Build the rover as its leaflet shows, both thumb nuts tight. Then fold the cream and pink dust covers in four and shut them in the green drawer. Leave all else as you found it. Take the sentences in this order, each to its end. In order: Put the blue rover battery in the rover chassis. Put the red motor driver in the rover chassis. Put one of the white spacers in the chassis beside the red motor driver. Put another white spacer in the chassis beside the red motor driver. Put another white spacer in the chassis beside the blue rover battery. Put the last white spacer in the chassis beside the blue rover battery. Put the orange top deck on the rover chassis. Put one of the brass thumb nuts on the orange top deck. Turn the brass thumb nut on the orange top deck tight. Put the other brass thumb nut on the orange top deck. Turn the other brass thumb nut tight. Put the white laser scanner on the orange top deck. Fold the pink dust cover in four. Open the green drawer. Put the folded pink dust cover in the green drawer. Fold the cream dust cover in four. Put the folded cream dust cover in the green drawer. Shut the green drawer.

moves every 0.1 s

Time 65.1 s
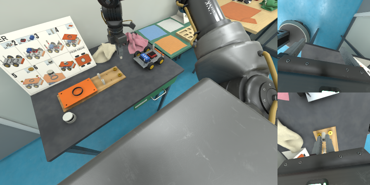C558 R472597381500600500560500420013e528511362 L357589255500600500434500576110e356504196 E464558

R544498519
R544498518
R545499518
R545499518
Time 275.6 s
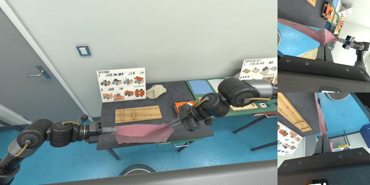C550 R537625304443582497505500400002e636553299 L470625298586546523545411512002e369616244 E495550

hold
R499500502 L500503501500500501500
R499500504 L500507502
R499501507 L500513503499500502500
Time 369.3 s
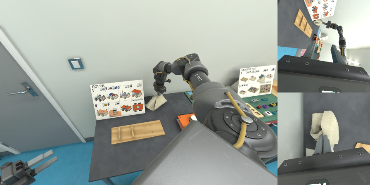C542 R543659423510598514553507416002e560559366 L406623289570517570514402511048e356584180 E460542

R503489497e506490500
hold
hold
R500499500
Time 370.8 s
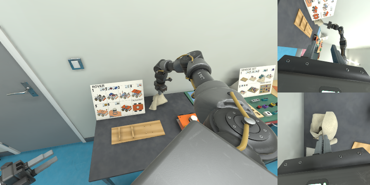C542 R544657422510599514553507416002e562556366 L407623289570517570514402511048e356584180 E460542

R500491500e501492500 L500491500e500491500
R500483500e501483500 L500483500e500483500
R500475500e502477500 L500475499e500477500
R500473499e502475500 L501473499e499476499
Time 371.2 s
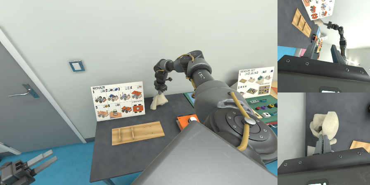C542 R544656422510599514553507416002e562556366 L407622289570517570514402511048e356583180 E460542

R500476499e502478500 L500476500e500478500
R500479500e500479500 L500479500e500480500
R500482501e500481500 L500482500e500481500
R500483500e500482500 L500483500e500482500
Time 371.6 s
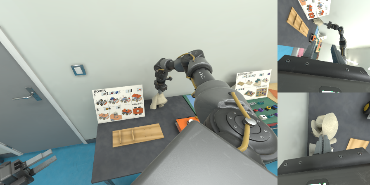C542 R544655422510599514553507416002e563555366 L407621289570517570514402511048e355583180 E460542

R500487500e499485500 L500488500e501485501
Re498491500 Le502491501
hold
R500501500 L500500500
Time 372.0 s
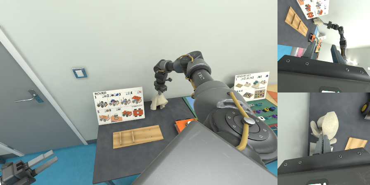C542 R544657422510599514553507416002e562557366 L407623289570517570514402511048e356584181 E460542

R500500500
hold
hold
hold
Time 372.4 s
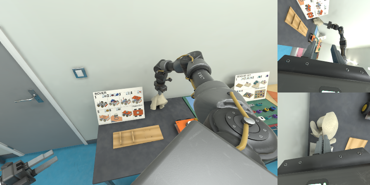C542 R544657422510599514553507416002e562557366 L407623289570517570514402511048e356584180 E460542

hold
hold
hold
R500496499500500501500
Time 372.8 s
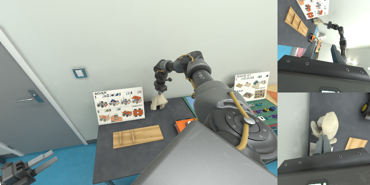C542 R544657422510599514553507416002e562557366 L407623289570517570514402511048e356584180 E460542

R500492497500501503500
R499486494500501505500
R499481492500501507500
R499475490500501509500
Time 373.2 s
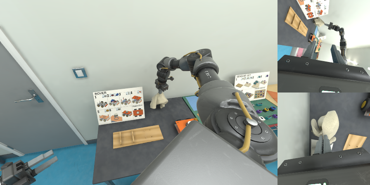C542 R543651420502599514551511415002e569553365 L407623289570517570514402511048e356584180 E460542

R499470488500502510500
R499467487500502511500
R498467485499502511500
R496468483499502511500
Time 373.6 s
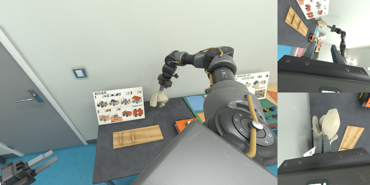C542 R542637414488598514547519414002e584548359 L407623289570517570514402511048e356584180 E460542

R494469481499502511500
R493471478499503510500
R492472475498503509500
R491473474498503508500
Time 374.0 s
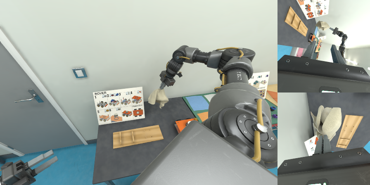C542 R539625405475596514540523412002e596547352 L407623289570517570514402511048e356584180 E460542

R490474473498503508500
R489475473498503508500
R489475472498502508500
R489475473498502508500
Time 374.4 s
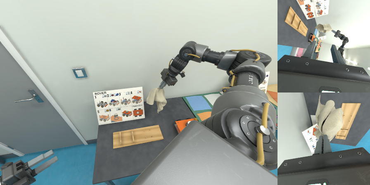C542 R535615393465593513534526410002e605547346 L407623289570517570514402511048e356584180 E460542

R488477472497502507500
R486478472497502505500
R484479473496502504500
R482481473496501503500
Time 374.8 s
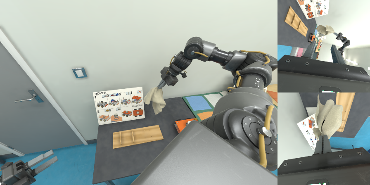C542 R529606382459590511529524408002e609547342 L407623289570517570514402511048e356584180 E460542

R481482473496500501500
R480483472496500501500
R479483472495501501500
R479483472495501501500
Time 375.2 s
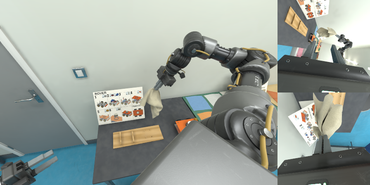C542 R521598371458590506528520406002e607545344 L407623289570517570514402511048e356584180 E460542

R479483472496500500500e488486508
R480484472496500500500
R479482472496500501500
R480484473495500501500
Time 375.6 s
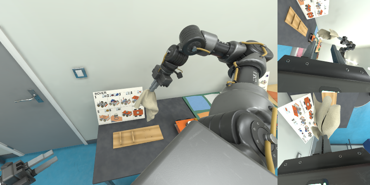C542 R513591359457590502528515405002e602540347 L407623289570517570514402511048e356584180 E460542

R482485475496500501500
R484487479496500501500
R487489482
R491492487498500500500
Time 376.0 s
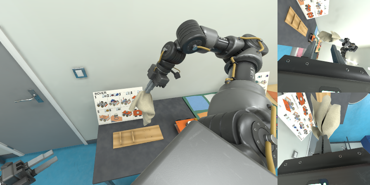C542 R507586351457590498527511404002e597536350 L407623289570517570514402511048e356584180 E460542

R494495492
R497497496499500500500
hold
hold
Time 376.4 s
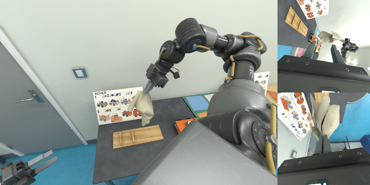C542 R505585349457590497528510404002e595534351 L407623289570517570514402511048e356584180 E460542

hold
R500500500
R498500500 B500500499
L501500501 B500500497
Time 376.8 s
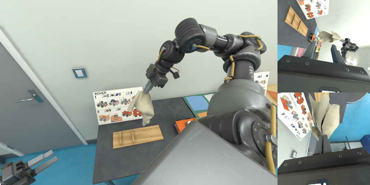C542 R505585349457590497528510404002e595534351 L407623289570517570514402511048e356584180 E460542

R498500501 L501500502500501500500 B499500495
R497500501500499500500 L502500503 B499500493
R496500501 L503500503 B499500492
R494500501500499500500 L503500503500501500500 B498500490
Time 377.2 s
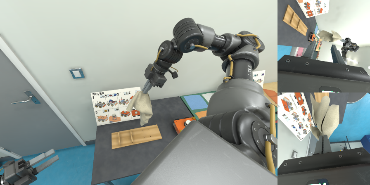C542 R503586350457590496529510405002e593534352 L407623290570517569514402511048e356584181 E460542

R491499502500499500500 L502500502 B498500489
R489499501500498501500 L502499502 B498500487
R487500501500497501500 L501499502 B498500486
R487500501500497500500 L502500503500501500500 B497500485
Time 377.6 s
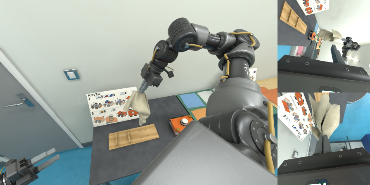C542 R499586350457590495532510406002e589532355 L408623291571517568514401510048e356585182 E460542

R486500502500497500500 B497500483
R484500501500497500500 L502500502 B497500482
R482499501500497500500 L502499502 B497500481
R480499501500497500500 B497500481
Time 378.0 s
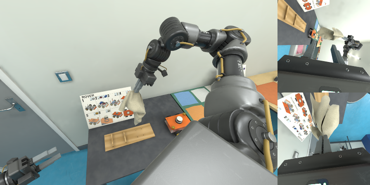C542 R492585351457590493536510407002e582530358 L409623292572517568514402510048e356585183 E460542

R479499501500496500500e481492507 L501500501500501500500 B497500479
R479500500500496500500e480491506 L501500501 B497500478
R478500500500496501500 L501500502 B496500478
R477500499500496501500 B496500477
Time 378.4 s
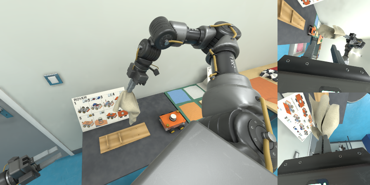C542 R484585351458590491541510409002e575527360 L409623293572517567514402510048e356585185 E460542

R476499499500495500500 L502500501 B496500476
R476499499500495500500 L502500501500501500500 B496500476
R475500498500495500500 B496500476
R474500497500495500500 B496500476
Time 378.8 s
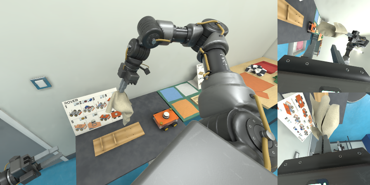C542 R473585350459590487548509413002e563525363 L410623293573517566514402510048e356585185 E460542

R473500497500495501500 B496500476
R474499496500495501500 B496500476
R475500496500495500500 B497500476
R475500495500495500500 B497500477
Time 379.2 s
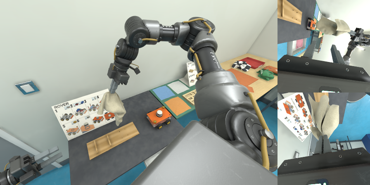C542 R462585349460590484555509417002e551524365 L410623293573517566514402510048e356585185 E460542

R474500495500496500500e473494500 L499500500 B496500477
R474500495501496500500e474493499 B496500477
R476499494501495500500 B496500478
R477499493500495501500 L500499498 B497500479
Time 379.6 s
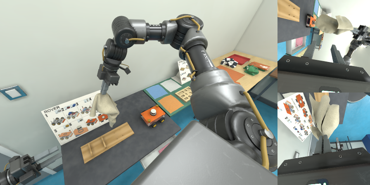C542 R452585347461590482559510420002e542522364 L410623293573517566514402510048e356585186 E460542

R478500493500496501500 L499499498500499500500 B497500480
R478500494500496500500 L499500499 B497500480
R479500494500496500500 L499500499 B497500481
R480499493500496500500 L499500498 B497500483
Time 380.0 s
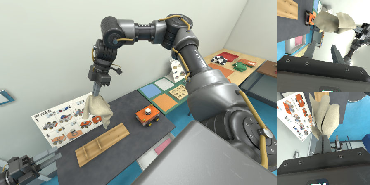C542 R442586344462590479565510424002e531522363 L409623293572517567514402510048e356585184 E460542

R481500493500496500500 L499500498 B497500484
R482499492500496500500 L499500497500499500500 B497500485
R484500493500497500500 L498500498 B498500487
R485500494500497501500 L498500498 B498500488
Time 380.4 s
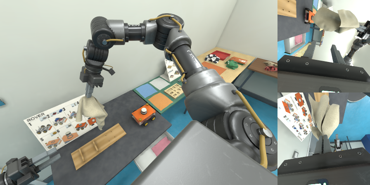C542 R435585341463590477569510428002e523521362 L408623292572517568514402511048e356585183 E460542

R486500495500497500500 L498500498 B498500489
R488500495500498500500 L498500498500499500500 B499500491
R490500494500498500500 L499499497 B499500493
R491500495500498500500e491496496 L498499497500499500500 B499500494
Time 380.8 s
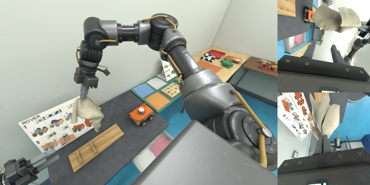C542 R431586339464590476571510430002e518521360 L408623291571517568514402511048e356585182 E460542

R493499496500498500500 L498500497 B499500496
R495499497 L498500497500499500500 B500500498
R496500498500499500500 L498500497
R496500498 L498500498
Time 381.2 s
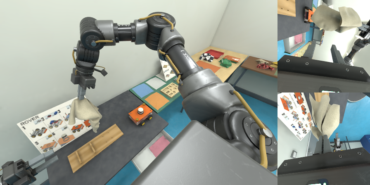C542 R428585338465590475573510432002e515520359 L407623290570517569514402511048e356584181 E460542

R497500498 L499500498500499500500
hold
L500500499
hold
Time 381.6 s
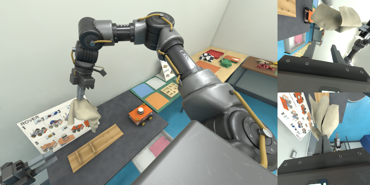C542 R427585337465590475573510432002e514520359 L406623289569517570513402511048e356584180 E460542

hold
hold
E510500
E535500
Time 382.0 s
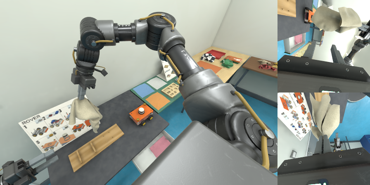C542 R430585339464590476571510431002e517520358 L408623291571517568514402511048e355584183 E461542

E568500
E596500
E608500
E599500
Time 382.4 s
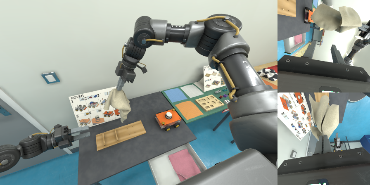C542 R478585356457590492539510408002e566520340 L439623321592517535517402505048e349584242 E484542

E572500
hold
hold
hold
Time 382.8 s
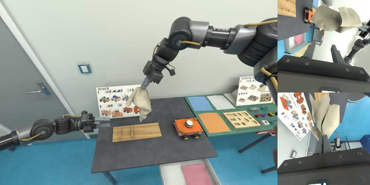C542 R503585358457590500521510403002e586520325 L458623330597517517517402501048e354584269 E495542

hold
hold
hold
hold
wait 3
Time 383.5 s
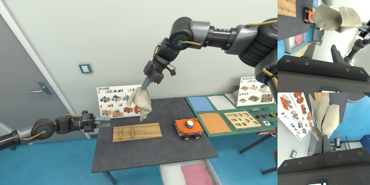C542 R503585358457590500521510403002e586520325 L458623330597517517517402501048e354584270 E495542

L501500503500500497500
L503500506501500493500
L505500510501500489500
L506500514501500485500
